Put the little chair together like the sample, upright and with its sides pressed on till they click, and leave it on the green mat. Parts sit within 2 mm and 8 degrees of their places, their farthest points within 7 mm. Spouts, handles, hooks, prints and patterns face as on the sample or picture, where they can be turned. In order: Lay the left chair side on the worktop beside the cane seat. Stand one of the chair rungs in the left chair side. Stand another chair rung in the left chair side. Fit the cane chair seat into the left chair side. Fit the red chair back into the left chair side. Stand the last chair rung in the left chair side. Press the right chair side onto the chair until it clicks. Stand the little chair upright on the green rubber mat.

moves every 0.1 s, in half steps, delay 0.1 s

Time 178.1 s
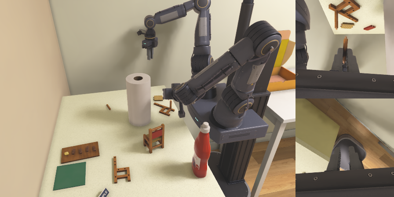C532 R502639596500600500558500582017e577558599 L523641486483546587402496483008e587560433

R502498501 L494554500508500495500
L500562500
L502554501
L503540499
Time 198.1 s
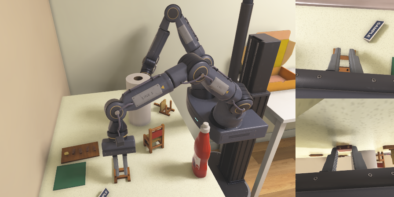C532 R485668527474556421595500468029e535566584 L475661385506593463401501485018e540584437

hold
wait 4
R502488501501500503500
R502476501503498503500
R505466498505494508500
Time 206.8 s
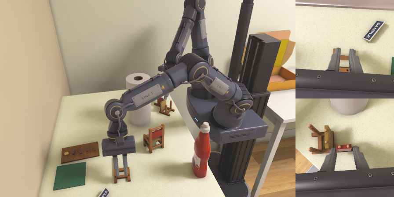C532 R515660507468583454417500556035e566553578 L474661385506593463401501485018e540584437

R492446510504492501500
R471448509506484500500
R449460505509478499500
R432474499509470499500
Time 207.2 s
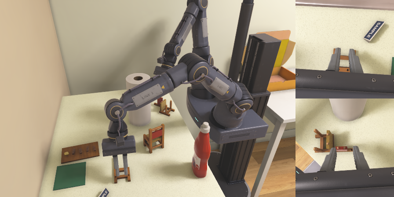C532 R510649509472584454413498549035e567554584 L475661385506593463401501485018e540584437

R423486495509466499500
R419494496509466499500
R420500496509466499500
R420504496508464501500
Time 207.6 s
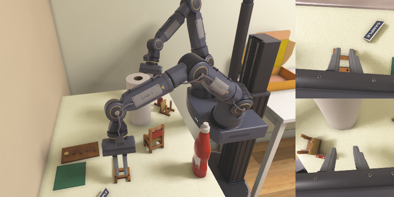C532 R493646508485588455403497526035e553556577 L474661385506593463401500485018e540584437

R420508496506464500500e422528458
R418510497506464500500
R419512496504464500500
R418514497503464499500
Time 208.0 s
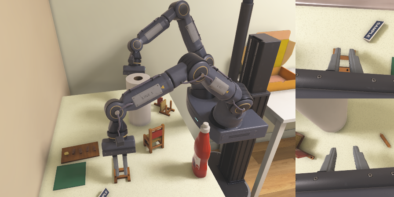C532 R475648506498590457400497498035e535564568 L475661385506593463401500485018e540584437

R418518497503464499500
R420522496503466499500
R420528496501466498500
R427534496498468499500
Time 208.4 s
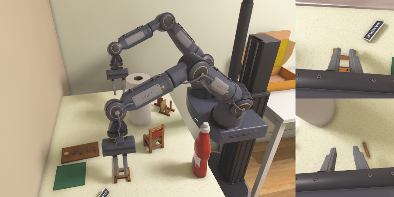C532 R457653505511591461404499471035e516581561 L474661385506593463401500485018e540584437

R437540498498474499500
R458534499498482499500
R478522501499490502500
R493510502
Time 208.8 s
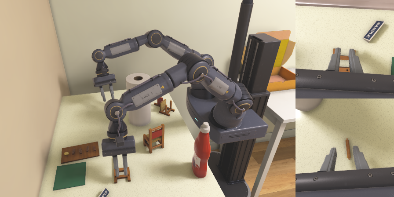C532 R446660505519591462410501455035e507595556 L474661385506593463401501485018e540584437

hold
hold
hold
R500508500500500500492
R500520500
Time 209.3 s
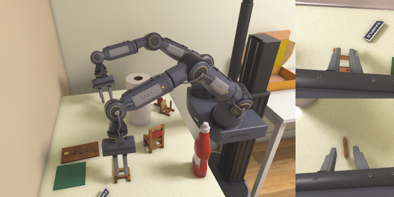C532 R444662505519591463411500454035e506597556 L475661385506593463401501485018e540584437

R502530501498500499500
R501530503
R501522503
R502512501
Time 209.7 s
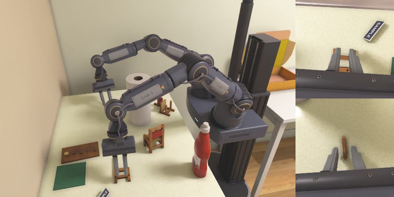C532 R444667505520590462411500454027e505600556 L475661385506593463401501485018e540584437

R504506501
hold
R502498501
hold
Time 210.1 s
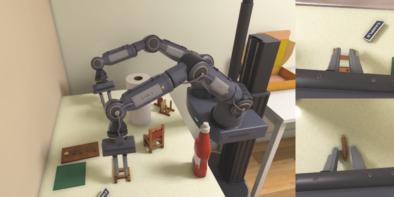C532 R444669505519590462411500454027e504600556 L475661385506593463401501485018e540584437

R502498501500500500473
hold
hold
hold
hold
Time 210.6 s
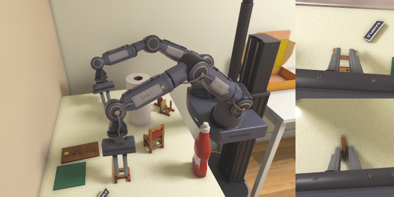C532 R444669505520590462411500454009e504601556 L475661385506593463401501485018e540584437

hold
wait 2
R504486501501502498500
R506472502501504498500
R512462502500510494500
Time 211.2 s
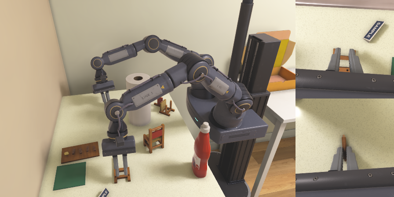C532 R444667505520590462411501455007e505599556 L474661385506593463401501485018e540584437

R520462503502516488500
R526466503502522482500
R529476502504526478500
R531480503505530476500
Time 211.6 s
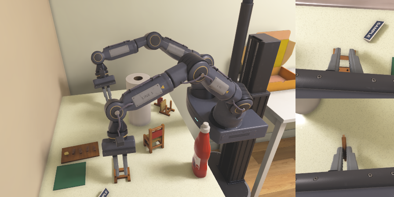C532 R447661505523589461407509465007e506596557 L475661385506593463401501485018e540584437

R533482504505530476500
R533482504506528477500
R533484504507528475500
R535486502507530475500
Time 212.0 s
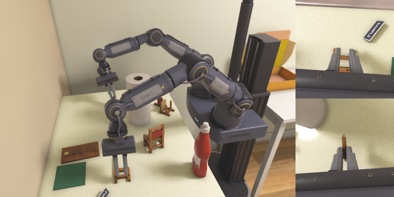C532 R455656505531586458405529490007e509591559 L475661385506593463401501485018e540584437

R533488504507528475500
R531488503509528476500
R531490503509528476500e510488497
R533492504509526476500
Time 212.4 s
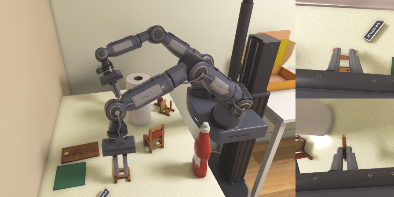C532 R461654506537582456412546513007e511587560 L475661385506593463401501485018e540584437

R533492504510526474500
R533492504510526474500
R533492504512526474500
R533492504512526474500
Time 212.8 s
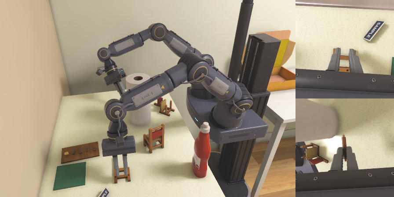C532 R468653506544577454428560533007e513584560 L475661385506593463401501485018e540584437

R531494503512526474500
R531494503514524473500
R533494504514524473500
R533494504514524473500
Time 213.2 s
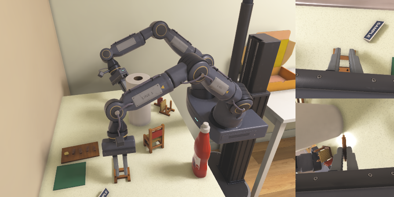C532 R475652507550573453449568552007e515582561 L475661385506593463401501485018e540584437

R533494504514524473500
R533494504514522473500
R531494503516522474500
R531496503516522474500
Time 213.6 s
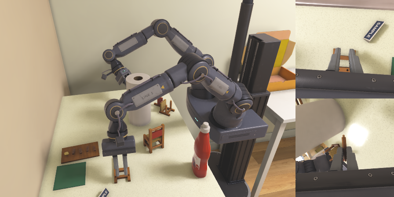C532 R481651507555568451474570567007e517580561 L475661385506593463401501485018e540584437

R533496504516522474500
R533496504516520474500
R531496503517518472500
R531498503519520473500
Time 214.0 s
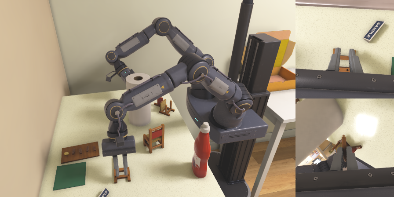C532 R488650508560562450499563578007e519578561 L475661385506593463401501485018e540584437

R530500505519520473500
R532498505519518473500
R530500505519518473500e504496489
R531502503520518473500
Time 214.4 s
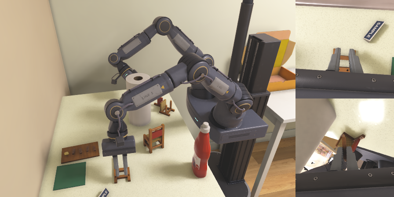C532 R494650508566556450523549584007e520577560 L475661385506593463401501485018e540584437

R533504504520516473500
R533504504520516473500
R531506503520516473500
R531508503521514472500
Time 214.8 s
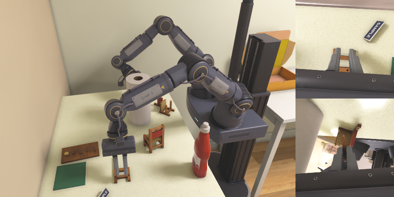C532 R500651509569551449540531586007e521576559 L475661385506593463401501485018e540584437

R530510505520514473500
R526516503519514477500
R522520504516510480500
R514520503511506487500
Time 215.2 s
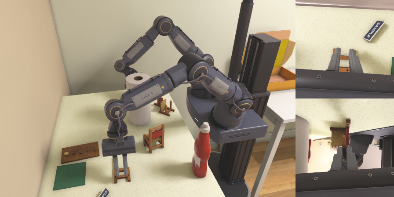C532 R507654509574544449555506583007e520577557 L475661385506593463401501485018e540584437

R508518503
R506512502501502498500
hold
hold
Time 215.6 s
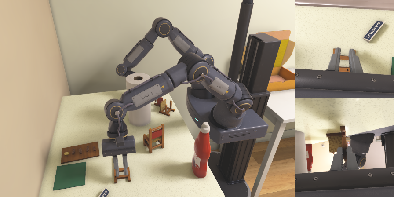C532 R508658510574542448557500582007e519578556 L475661385506593463401501485018e540584437

hold
R500502500
R500504500500498500500
R502508501
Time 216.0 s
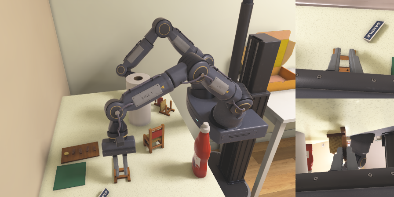C532 R508658509574542449557500582007e519579556 L475661385506593463401501485018e540584437

R502508501
R502508501
R502510501
R502514501501500503500
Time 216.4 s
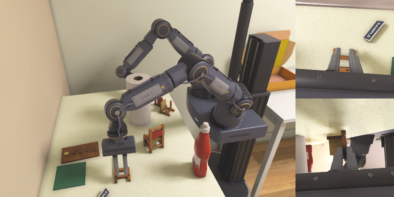C532 R508660509575542449556500583007e517580556 L475661385506593463401501485018e540584437

R502516501502500505500
R502518501
R502522501504500506500
hold
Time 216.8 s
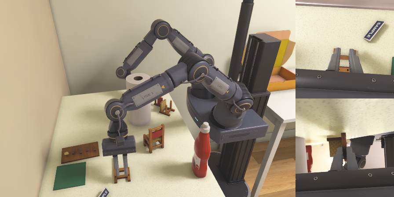C532 R508661509575542449556501583007e517581556 L475661385506593463401500485018e540584437

R502522501
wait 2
R502512501503502503510
R502502501
R502500501503500503500
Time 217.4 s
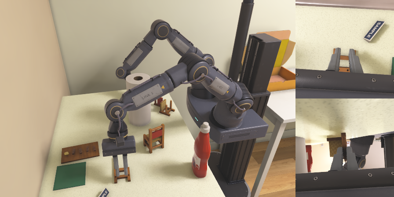C532 R508661509575541449556501583007e517581556 L475662385506593463401501485018e540584437

R504498501501500503500
R504496501
hold
hold
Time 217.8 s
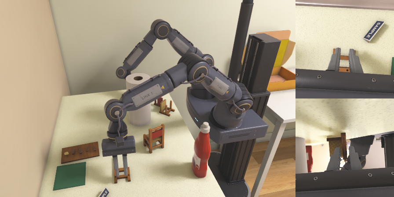C532 R508661509575542449556500583017e517580556 L475661385506593463401501485018e540584437

hold
L501512503500500500540
L500524504500500500540
L500532504499500502540
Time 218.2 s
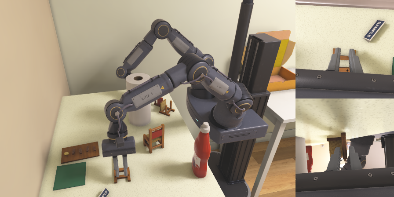C532 R508661509575543449556501583017e517580556 L474663385506593463401501485018e540584437

L501530503499500502540
L504524501500500500540
L502514501500500500539
L506516502
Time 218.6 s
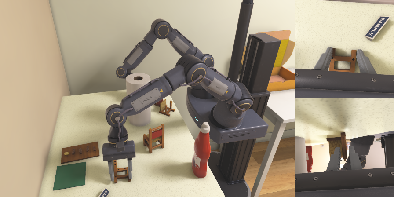C532 R508661510575543449556501583017e517580556 L474668385505593462401500485067e538586437

L506516502
hold
hold
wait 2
L510496502
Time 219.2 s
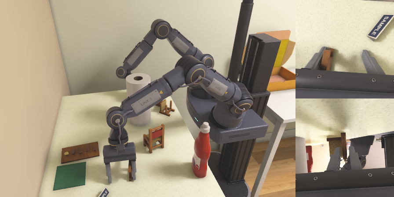C532 R508661509575543449556501583017e517580556 L474670385506593463401500485076e538586437

L518492504502502501500
L521486506512504502500
L519482507523504502500
L517484506531506503500
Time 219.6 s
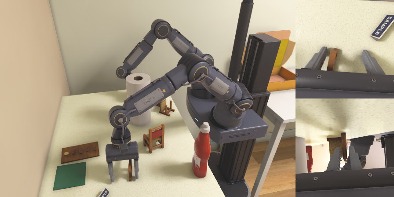C532 R508661509575543449556501583017e517580556 L478668386504595468401500487076e542583434

L512484507535508502500
L511482506535508502500
L510482508537508503500
L509482510537508503500
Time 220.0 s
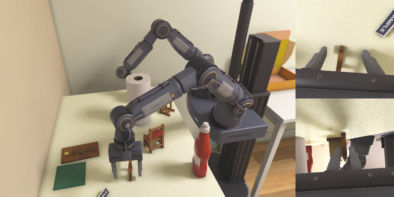C532 R508661509575543449556500583017e517580556 L480665387502600490400501492076e546584427

L510482508535508502500
L509484505529506502500
L507488505523504502500
hold
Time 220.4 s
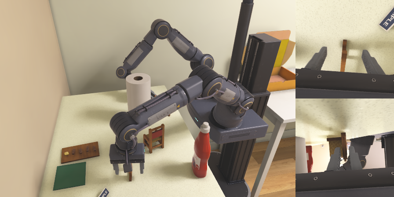C532 R508661509575543449556500583017e517580556 L481661388500598518400500498076e547591419

hold
L503498503500500500500
hold
L502498501500500500460
L501498503500500500460
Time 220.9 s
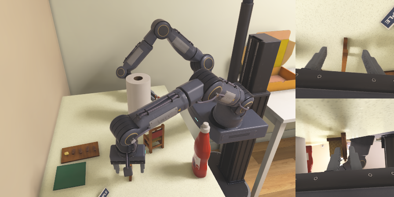C532 R508661509575543449556500583017e517580556 L482661389500598521400500499076e547591418

L501498503499500502460
hold
L502498501500500500460
L502498501500500500460
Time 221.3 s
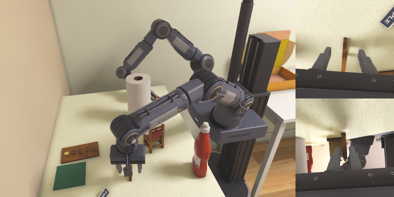C532 R508661509575543449556500583017e517580556 L481661389499598521400499499044e547591418

L501498503500500500463
L503498503
hold
hold
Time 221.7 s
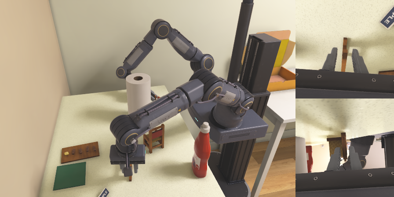C532 R508661509575543449556500583017e517580556 L482661389499598521400499499017e548591418

hold
hold
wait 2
R496482505500500500540 L502480505
R493462508500500500540 L506460513499500502500
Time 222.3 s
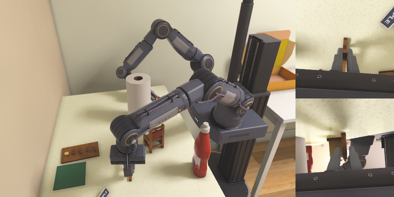C532 R508661509575543449556500583017e518580556 L482661389499598521400500499008e548590418

R490440511500500500540 L513438528499500508500
R488422510503502499540e527474508 L522426544501498513500
R492410504507504498540e535468504 L529422560502498518500
R498402493512508496536 L534422570501498520500
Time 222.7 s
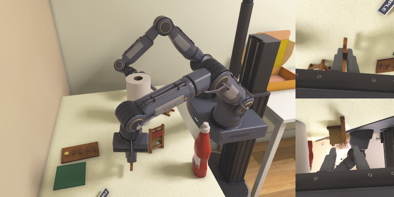C532 R505647511574543449557499582051e524573558 L485647396492597521400492498008e559576423

R509400482520512492500 L537424578501498522500
R515402471527516491500 L538428582502498522500
R517406466529518490500 L541432581502498522500
R518412464529520490500 L541434581502498522500
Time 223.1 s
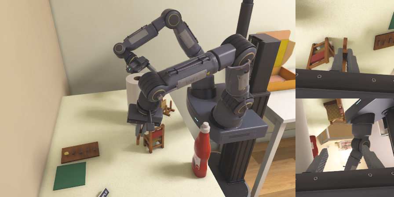C532 R506628507572547449563485576080e532567559 L491633410477595522403478497008e575564429

R518418464529520490500 L542434584502498524500
R519428465529522490500 L542436582502498524500
R519434465529522490500 L544438582502498524500
R520434463529524490500 L547436586502498524500
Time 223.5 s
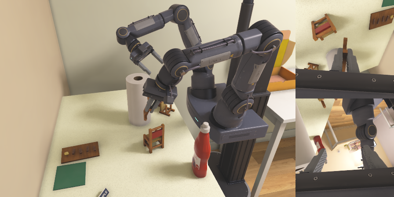C532 R510608498568554450573462557080e542561557 L501618430458588522409459494008e603556439

R520438463528524489500 L548438584502498524500
R518446464528524489500 L549442582502498524500
R518454464528524489500 L551446583501498526500
R519462465527526491500 L553448583499498525500
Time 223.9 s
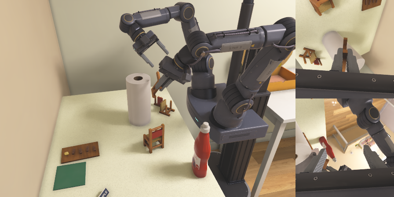C532 R514596489564560451577446534080e547559554 L511605448442579521419442492008e626559445

R519474466527526491500e520496475 L554454584499496525500
R516484468525524490500 L553460581502496524500e586534534
R515494471520518492500 L546472566501498520500
R511500483512514496500 L532482546501500513500
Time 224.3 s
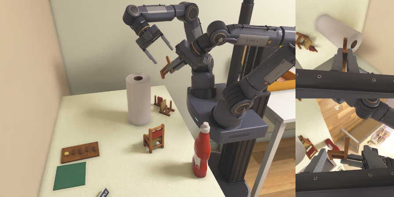C532 R518591482559565453577436508080e550559549 L523596465428566519431428490008e644566452

R505500491505508498500 L518490526
L505496508499500502500
R499500502500500500500
hold
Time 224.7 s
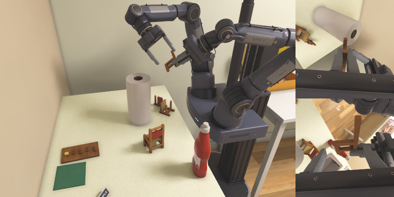C532 R519591480558566452576435502080e551559549 L526594470425563519435425490008e647568453

hold
hold
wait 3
R510506497
R516512491
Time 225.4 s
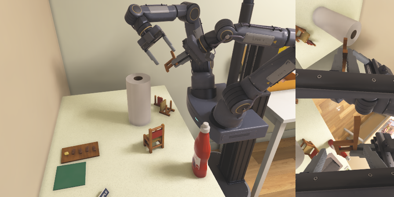C532 R519591480558566452576435502080e551558549 L525594470425563519435425490008e647568453

R522518487503498499500
R523520485
R517516487
R511508493
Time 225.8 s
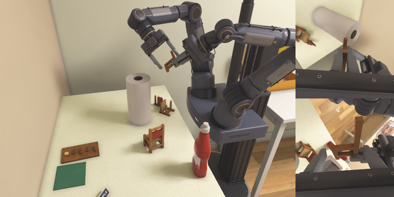C532 R523596476559566454575434502080e553558548 L525594469425563519435425490008e647568453

R507502498
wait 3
R501500503500500500460
R501500503500500500460
R501498503500500500460
hold
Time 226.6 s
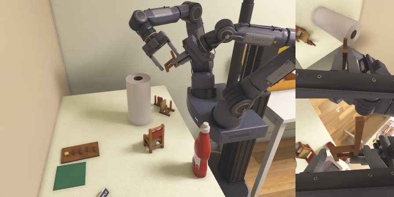C532 R524596476559566454575434502080e553558548 L525594470425563519435425490008e647568453

hold
R502500501500500500460
R502500501500500500490
R502500501500500500490
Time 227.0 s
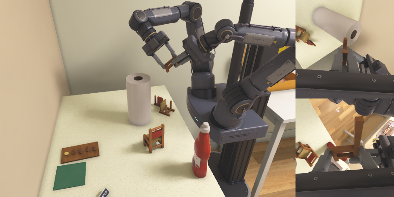C532 R524596476559566454575434502057e553558548 L525595469425563519435425490008e647568453

R502500501499500502490
hold
L503498503
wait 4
L503498503502502501540
L503498503502502501540
L503498503500500500540
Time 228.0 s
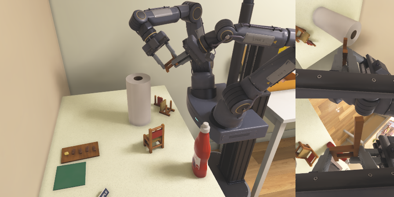C532 R524596476559567454576434502057e553558548 L526595469425563519435425490008e647568453

L501498503500500500540
R501498503 L502498501500500500532
hold
hold
